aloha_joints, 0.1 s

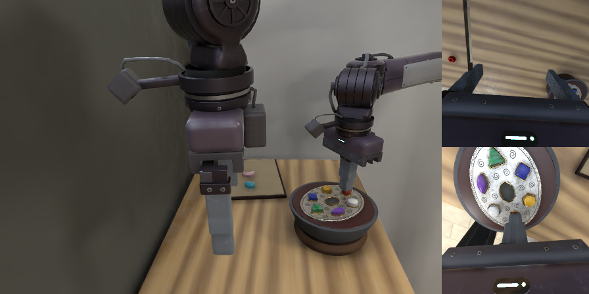R joints -25 7 -20 119 -42 -94 37, 261 -84 104, -1 0 -100, 45 -89 0, 0. L joints 100 40 -114 98 -72 5 148, 488 194 258, 0 0 -100, 0 -100 0, 110. Torso joints 944. Base. Camera 458 473 461, 10 -90 -42, -99 -8 -7
[1.752, 0.696, -1.990, 1.717, -1.252, 0.094, 2.579, 1.00, -0.443, 0.128, -0.356, 2.070, -0.737, -1.632, 0.643, 0.00, 0.944, 0.000, 0.000, 0.000]

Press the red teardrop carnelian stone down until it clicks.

[1.753, 0.699, -1.990, 1.724, -1.252, 0.092, 2.582, 1.00, -0.449, 0.134, -0.358, 2.081, -0.737, -1.627, 0.646, 0.21, 0.945, 0.000, 0.000, 0.000]
